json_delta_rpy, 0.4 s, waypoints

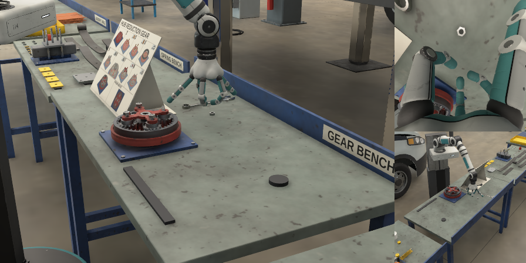R 647 210 61, -1 0 -100, 51 -86 0, 30, tips 0 -23 133, 112 -36 130, 13 18 132, -14 19 133, -113 -37 129. Base. Camera 903 -1338 584, -17 91 -37, 98 18 -2

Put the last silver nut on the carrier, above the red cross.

{"arm": {"position": {"x": 7.7, "y": 57.8, "z": -39.9}, "rotation": {"roll": 0.0, "pitch": -0.1, "yaw": 8.4}, "thumb": {"thumb_x": 0.0, "thumb_y": 0.1, "thumb_z": 0.0}, "index": {"index_x": 1.6, "index_y": -0.4, "index_z": -1.7}, "middle": {"middle_x": 0.1, "middle_y": 0.3, "middle_z": 0.2}, "ring": {"ring_x": -0.2, "ring_y": 0.2, "ring_z": -0.8}, "little": {"little_x": 0.0, "little_y": 0.0, "little_z": 0.2}}, "base": {"forward": 0.1, "left": -0.1, "turn_left": 0.0}}
